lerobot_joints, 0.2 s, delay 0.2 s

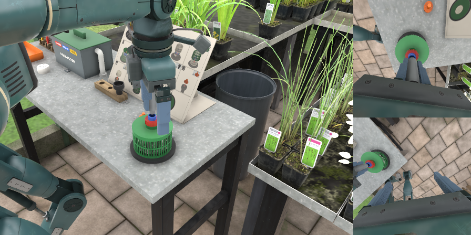R joints -20 136 32 108 -48 81 -144, 397 -273 1077, 0 0 -100, 0 -100 0, 110. L joints 104 4 -99 82 -75 83 -9, 447 -56 943, 1 -1 -100, 100 9 1, 23. Torso joints 332. Base. Camera 275 -745 1409, 27 77 -58, 95 -32 2
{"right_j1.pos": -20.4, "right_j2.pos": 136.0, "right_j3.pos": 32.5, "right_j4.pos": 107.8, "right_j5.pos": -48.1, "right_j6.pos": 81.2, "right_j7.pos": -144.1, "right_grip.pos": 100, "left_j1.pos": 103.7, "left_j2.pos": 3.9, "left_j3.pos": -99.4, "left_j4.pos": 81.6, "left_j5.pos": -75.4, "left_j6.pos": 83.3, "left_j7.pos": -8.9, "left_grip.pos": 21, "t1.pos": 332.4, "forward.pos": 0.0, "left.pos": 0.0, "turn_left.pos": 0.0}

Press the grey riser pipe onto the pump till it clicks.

{"right_j1.pos": -20.4, "right_j2.pos": 136.0, "right_j3.pos": 32.5, "right_j4.pos": 107.8, "right_j5.pos": -48.1, "right_j6.pos": 81.2, "right_j7.pos": -144.1, "right_grip.pos": 100, "left_j1.pos": 101.8, "left_j2.pos": 4.0, "left_j3.pos": -100.8, "left_j4.pos": 82.2, "left_j5.pos": -77.2, "left_j6.pos": 81.2, "left_j7.pos": -8.4, "left_grip.pos": 12, "t1.pos": 332.4, "forward.pos": 0.0, "left.pos": 0.0, "turn_left.pos": 0.0}
